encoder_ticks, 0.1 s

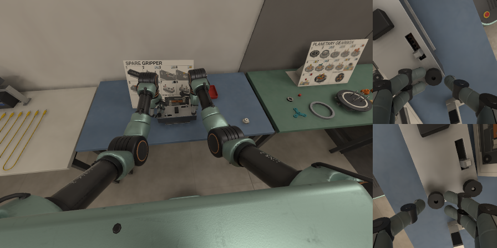R joints 43 -15 55 -11 -99 24, 618 -103 907, 0 0 -100, 96 -27 0, 27, tips 0 -23 145, 12 21 147, -12 21 147. L joints 42 -14 56 -10 -99 -25, 617 107 906, 0 0 -100, -84 55 0, 26, tips 0 22 145, 12 -21 146, -12 -21 146. Torso joints 781. Base. Camera 125 -7 1530, 54 -5 -84, -10 -100 0
2536,1879,2676,1922,924,2322,27,0,-23,145,12,21,147,-12,21,147,2529,1885,2686,1929,923,1762,26,0,22,145,12,-21,146,-12,-21,146,781,0,0,2048

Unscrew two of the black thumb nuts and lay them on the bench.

2536,1878,2674,1921,927,2648,27,0,-22,145,12,21,147,-12,21,147,2533,1887,2681,1930,923,1437,26,0,22,145,12,-21,146,-12,-21,146,781,0,0,2048
